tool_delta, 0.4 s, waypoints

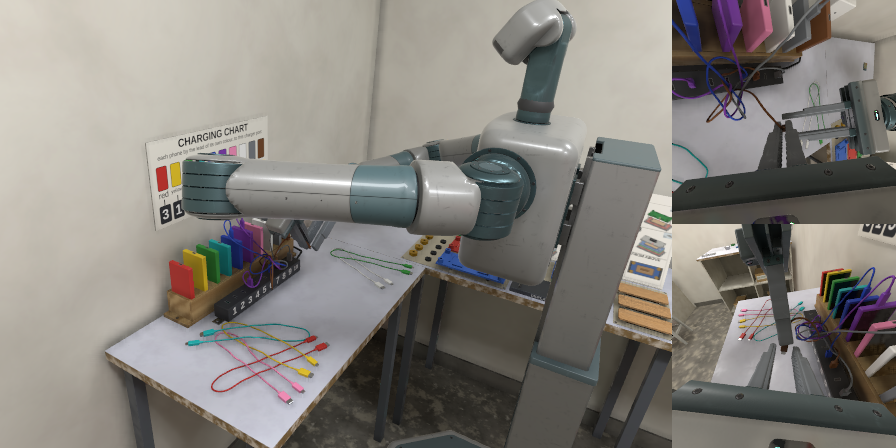R -37 584 1144, -41 56 -71, -74 25 62, 29. L -55 567 1127, 29 83 48, 42 -56 71, 7. Base. Camera 733, 2 41 91, 100 -6 0

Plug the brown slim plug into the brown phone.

R469489462494489520500 L514518500507506502493 B500500500
